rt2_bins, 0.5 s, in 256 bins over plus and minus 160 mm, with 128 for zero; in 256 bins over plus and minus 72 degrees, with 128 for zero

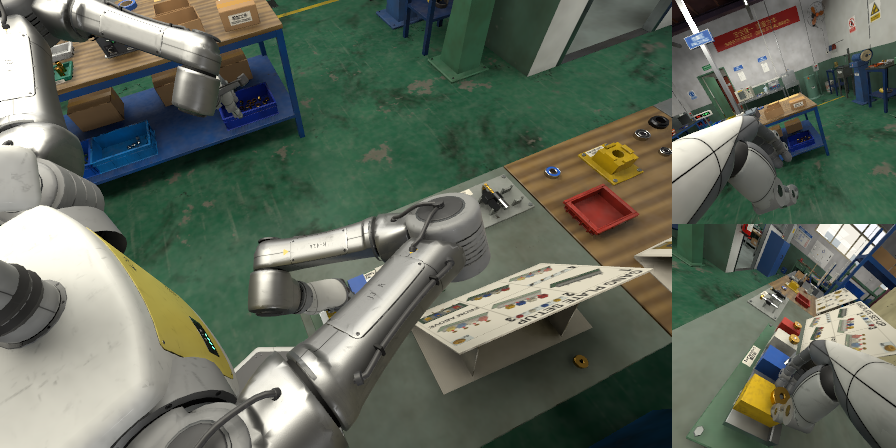R 354 -55 107, 0 1 -100, 89 -45 0, 21, tips 16 32 134, 26 69 135, 6 70 135, -11 46 60. L 499 423 359, 35 15 -93, -25 -94 -24, 33, tips 15 -26 134, 26 -75 135, 7 -75 135, -11 -43 71. Base. Camera 216 -301 880, 33 44 -84, 71 -70 -9

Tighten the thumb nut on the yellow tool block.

0 128 127 128 129 128 24 241 128 128 127 128 128 128 128 128 128 128 128 128 128 128 128 128 128 128 174 128 128 128 128 128 128 128 128 128 128 128 128 128 128 128
